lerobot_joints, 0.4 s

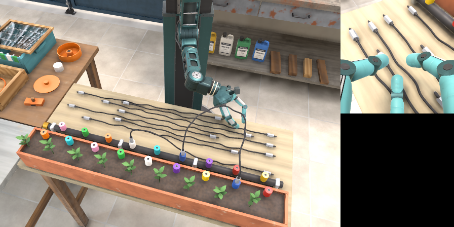R joints -4 -15 104 78 -69 43, 412 190 66, 67 49 -56, 35 -87 -34, 29, tips 0 -23 153, 20 12 153, -20 11 152. Torso joints 715. Base. Camera 1106 -78 982, -63 0 -78, 0 100 0
{"j1.pos": -4.2, "j2.pos": -15.4, "j3.pos": 104.1, "j4.pos": 77.7, "j5.pos": -69.2, "j6.pos": 42.9, "grip.pos": 20, "thumb_x.pos": 0.0, "thumb_y.pos": -22.6, "thumb_z.pos": 152.5, "index_x.pos": 20.1, "index_y.pos": 11.6, "index_z.pos": 152.5, "middle_x.pos": -19.7, "middle_y.pos": 11.4, "middle_z.pos": 152.4, "t1.pos": 715.3, "forward.pos": 0.0, "left.pos": 0.0, "turn_left.pos": 0.0}

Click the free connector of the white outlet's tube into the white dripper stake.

{"j1.pos": -12.8, "j2.pos": -12.1, "j3.pos": 97.6, "j4.pos": 90.8, "j5.pos": -46.1, "j6.pos": 61.6, "grip.pos": 20, "thumb_x.pos": 0.0, "thumb_y.pos": -22.4, "thumb_z.pos": 152.7, "index_x.pos": 19.7, "index_y.pos": 12.0, "index_z.pos": 152.6, "middle_x.pos": -19.8, "middle_y.pos": 11.0, "middle_z.pos": 152.5, "t1.pos": 715.3, "forward.pos": 0.0, "left.pos": 0.0, "turn_left.pos": 0.0}
